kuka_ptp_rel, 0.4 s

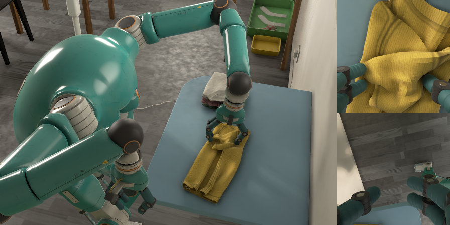R joints 144 125 -89 131 116 -107 -131, 301 -396 179, -1 0 -100, -98 17 1, 32, tips 0 -25 146, 12 24 147, -12 24 147. L joints 130 47 -98 100 -69 73 78, 467 39 26, -10 -1 -99, 99 8 -10, 69, tips 0 45 145, 12 -42 146, -12 -41 146. Torso joints 372. Base. Camera 536 -920 976, -20 72 -66, 97 26 0

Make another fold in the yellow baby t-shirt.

R: GRIP(32.4)
L: PTP_REL {A1 0.24, A2 0.21, A3 0.10, A4 1.12, A5 -0.07, A6 -0.15, A7 0.93}
L: GRIP(57.2)
L: SET_thumb({thumb_x 0.0, thumb_y -1.3, thumb_z 0.0})
L: SET_index({index_x 0.0, index_y 3.1, index_z 0.1})
L: SET_middle({middle_x 0.0, middle_y 3.2, middle_z 0.0})
